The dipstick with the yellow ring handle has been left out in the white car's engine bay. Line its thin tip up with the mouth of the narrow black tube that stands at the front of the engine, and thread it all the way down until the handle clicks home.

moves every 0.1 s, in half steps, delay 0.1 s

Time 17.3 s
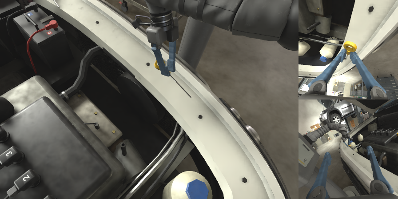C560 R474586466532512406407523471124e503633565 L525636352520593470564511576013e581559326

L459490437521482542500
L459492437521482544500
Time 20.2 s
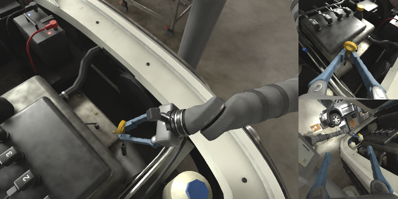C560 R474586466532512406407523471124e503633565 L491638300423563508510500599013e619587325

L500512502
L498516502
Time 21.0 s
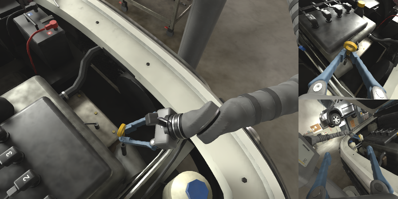C560 R474586466532512406407523471124e503633565 L491647301423563508511500599013e617591326

L500578500
L502580500
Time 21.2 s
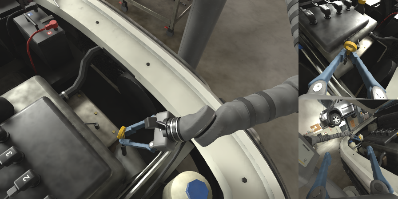C560 R474586466532512406407523471124e503633565 L491653301423563508511500599013e616594327

L500578500
L500574500
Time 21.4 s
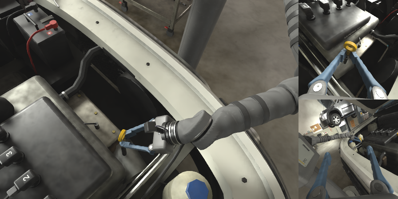C560 R474586466532512406407523471124e503633565 L491660301423563508511500599013e615597328

L500564500
L502554500
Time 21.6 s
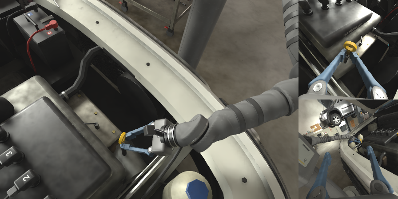C560 R474586466532512406407523471124e503633565 L491665301423563508511500599013e614600329

L500542500
L500534500
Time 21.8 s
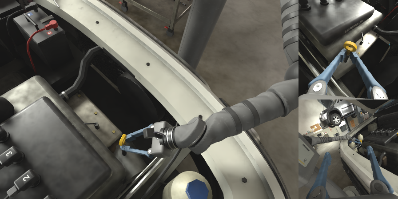C560 R474586466532512406407523471124e503633565 L491668301422563508511500599013e613602330

L502532500
L502536500
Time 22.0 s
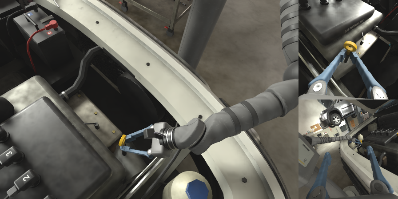C560 R474585467532512406407523471124e503633565 L491668301422562508510500599013e613603330

hold
hold
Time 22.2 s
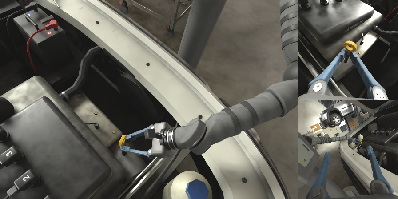C560 R474585467532512406407523471124e503633565 L491669301421561508510501599013e613603330

L502534500
hold
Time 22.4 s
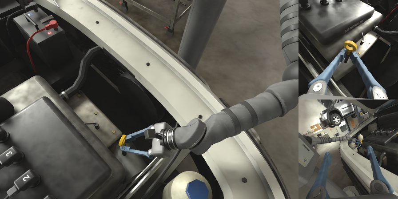C560 R474585467532512406407523471124e503633565 L491669301421561508510501599013e613603330

hold
L502522500
L502512500
L502506500
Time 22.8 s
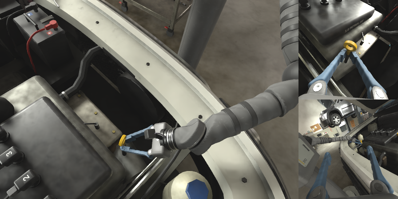C560 R474586467532512406407523471124e503633565 L491669301421561508510501599013e613603330

L502502500
L502500500
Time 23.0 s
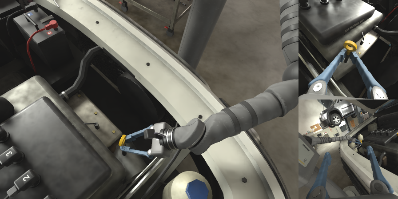C560 R474586466532512406407523471124e503633565 L491669301422562508510500599013e613603330

L502498500
hold
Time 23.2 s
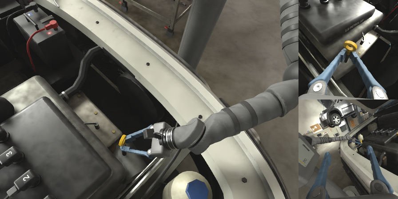C560 R474586466532512406407523471124e503633565 L491669301422563508510500599013e613602330

hold
hold
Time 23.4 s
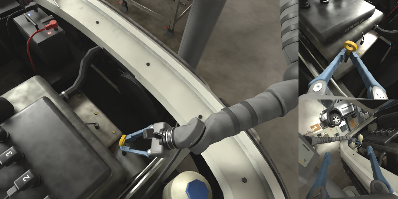C560 R474586466532512406407523471124e503633565 L491669301423563508510500599013e613602330

L502502500
L500506500500500500540
L500506500500500500540
L500506500500500500540
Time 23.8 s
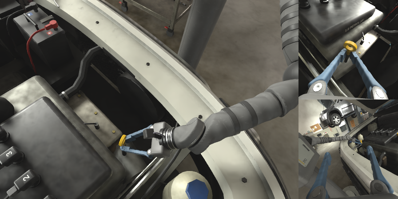C560 R474586466532512406407523471124e503633565 L491669301422563507510500599013e613602330

L502506500500500500540
L500500500500500500526
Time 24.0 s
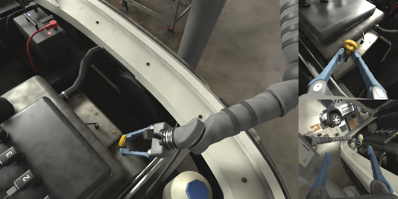C560 R474586466532512406407523471124e503633565 L491670301423563508510500599053e613603330

hold
hold
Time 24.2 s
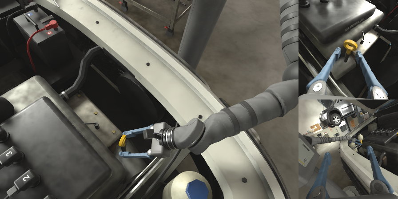C560 R474586466532512406407523471124e503633565 L491670301423563508510500599055e613603330

L506494500
L514488498
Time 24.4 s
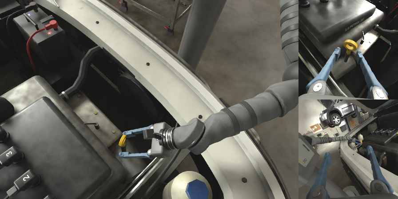C560 R474586466532512406407523471124e503633565 L491670301423563508510500599055e613602330

L528476496
L542464497
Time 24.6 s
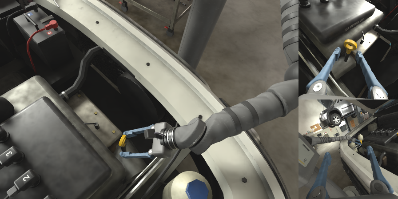C560 R474586466532512406407523471124e503633565 L493668300423563507510500600055e615601329

L556446495
L566430495
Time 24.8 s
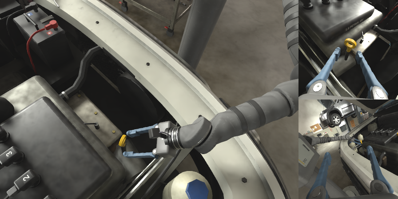C560 R474586466532512406407523471124e503633565 L497665300423563507510501600055e619599329

L570414493502502500500
L572404495
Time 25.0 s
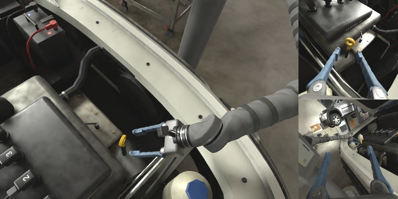C560 R474586466532512406407523471124e503633565 L502658299423563507510501600055e626594328

L568402495
L562408495
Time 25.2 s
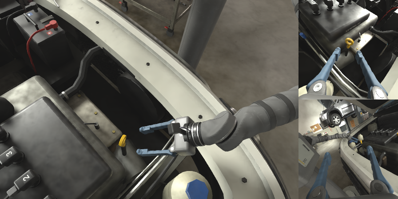C560 R474586466532512406407523471124e503633565 L508650299423563507510500600055e632589328

L550428497
L534448496
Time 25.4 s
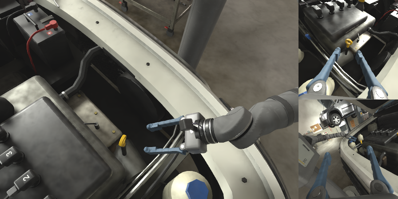C560 R474586466532512406407523471124e503633565 L512644298423563508510500599055e636584328

L520470498
hold
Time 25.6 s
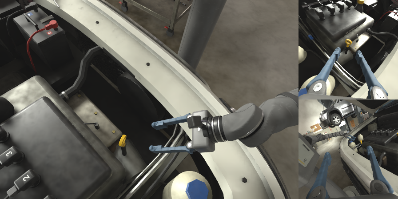C560 R474586466532512406407523471124e503633565 L514641298423563508510500599055e638582329

hold
hold
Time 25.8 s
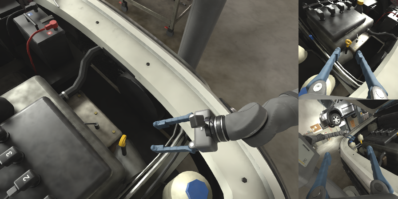C560 R474586466532512406407523471124e503633565 L515640298423563508510500599055e639582329

hold
hold
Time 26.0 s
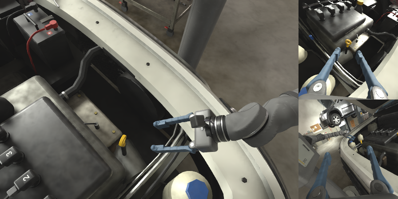C560 R474586466532512406407523471124e503633565 L515640298423563508511500599055e639582329

hold
hold
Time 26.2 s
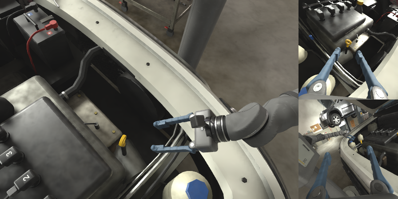C560 R474586466532512406407523471124e503633565 L515640298423563508511500599055e639582329

hold
hold
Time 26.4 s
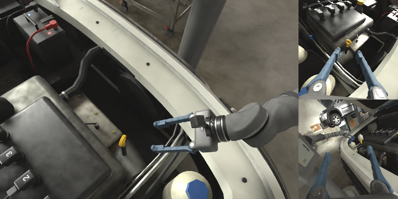C560 R474586466532512406407523471124e503633565 L515640298423563508511500599055e639582329

hold
hold
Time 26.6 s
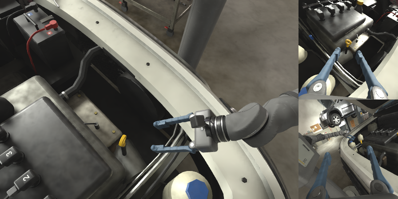C560 R474586466532512406407523471124e503633565 L515640298423563508511500599055e639582329

done
